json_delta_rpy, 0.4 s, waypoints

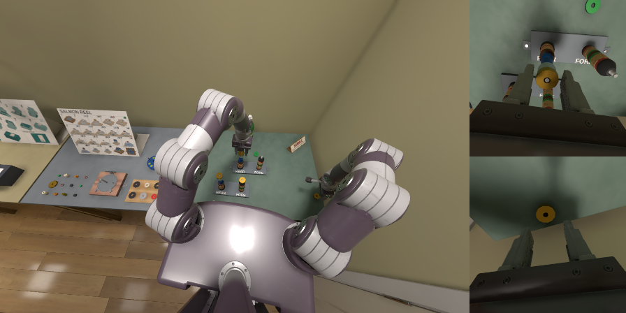R 366 -409 61, 1 -21 -98, 100 1 1, 49. L 472 61 185, 0 0 -100, 1 -100 0, 43. Base. Camera 9 11 908, 51 10 -86, 18 -98 0

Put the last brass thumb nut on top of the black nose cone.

{"right": {"position": {"x": 0.1, "y": -0.1, "z": 0.0}}, "left": {"position": {"x": 0.0, "y": 0.0, "z": -0.2}, "rotation": {"roll": -0.3, "pitch": 0.1, "yaw": 16.9}}, "base": {"forward": -0.4, "left": 0.3, "turn_left": 0.0}}
